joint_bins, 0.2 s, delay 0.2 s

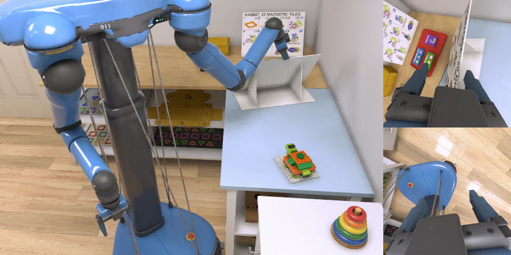R joints -2 -42 128 0 -86 2, 180 -212 774, 0 0 -100, 0 -100 0, 94. L joints 102 36 89 -4 -85 -46, -71 865 1061, -19 61 -76, 78 -38 -50, 80. Torso joints 686. Base. Camera 960 -352 1756, -68 42 -60, 56 83 -5

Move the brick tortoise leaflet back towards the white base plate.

128 128 128 128 128 128 255 128 123 121 128 140 129 217 128 128 128 128
